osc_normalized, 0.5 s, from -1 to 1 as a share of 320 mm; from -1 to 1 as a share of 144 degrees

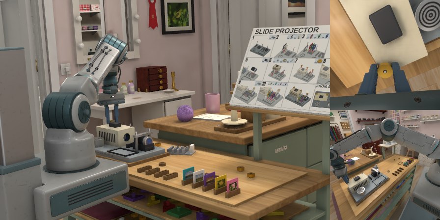R 598 401 122, -1 0 -100, -88 47 1, 25. Base. Camera -792 -1128 505, 74 65 -17, 65 -75 -5

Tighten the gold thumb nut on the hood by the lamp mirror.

[0.005, -0.005, -0.006, -0.002, -0.002, -0.153, 1.00, 0.000, 0.000, 0.000]
